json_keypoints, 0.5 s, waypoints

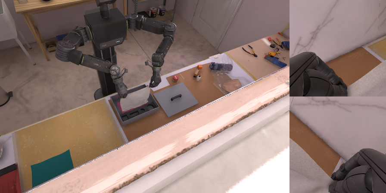R 580 -114 271, 0 4 -100, 100 -1 0, 0, tips 12 37 105, 20 43 106, 4 41 106, -11 38 102, -23 40 92. L 591 88 271, -4 -43 -90, -100 9 0, 0, tips 13 -35 106, 17 -42 105, 4 -39 106, -10 -38 102, -23 -40 92. Base. Camera 1190 -386 1248, -46 33 -83, 50 86 7
{"right": {"points": [580.5, -117.8, 390.6, 570.3, -113.5, 270.7, 590.3, -113.7, 270.6], "thumb": [12.4, 36.9, 105.3], "index": [19.7, 43.3, 105.9], "middle": [3.6, 40.7, 106.2], "ring": [-10.5, 37.9, 101.8], "little": [-23.3, 40.0, 91.6]}, "left": {"points": [595.7, 140.1, 379.1, 581.1, 89.2, 271.0, 601.0, 87.5, 270.9], "thumb": [12.7, -35.5, 105.5], "index": [17.1, -41.6, 105.3], "middle": [3.8, -39.2, 106.2], "ring": [-10.3, -38.3, 102.4], "little": [-23.3, -39.9, 91.8]}, "base": [0.0, 0.0, 0.000]}

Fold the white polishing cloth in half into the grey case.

{"right": {"points": [543.2, -116.3, 369.0, 533.0, -111.9, 249.1, 553.0, -112.2, 249.1], "thumb": [13.9, 50.9, 100.0], "index": [17.4, 34.5, 102.4], "middle": [3.7, 36.1, 103.4], "ring": [-10.5, 37.8, 101.8], "little": [-23.6, 40.3, 92.0]}, "left": {"points": [558.0, 138.0, 359.0, 544.3, 91.6, 248.7, 564.3, 89.9, 248.8], "thumb": [14.1, -50.0, 100.1], "index": [16.5, -32.6, 101.7], "middle": [4.1, -34.4, 103.6], "ring": [-10.3, -39.0, 102.3], "little": [-23.2, -40.2, 91.7]}}
